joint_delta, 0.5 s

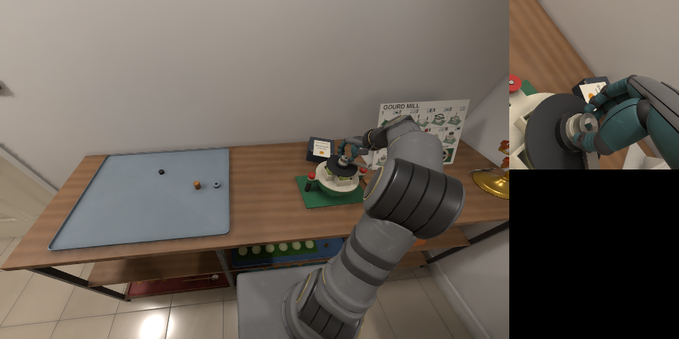R joints 41 17 1 92 36 52 -68, 480 -229 192, 0 2 -100, 98 18 0, 25, tips 13 20 105, 20 57 105, 6 59 105. Torso joints 490. Base. Head -6 47. Camera 19 150 662, 68 -7 -73, -10 -99 0

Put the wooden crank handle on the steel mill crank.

R496490497480488524522512t500494500i500507501m500506500 E499500
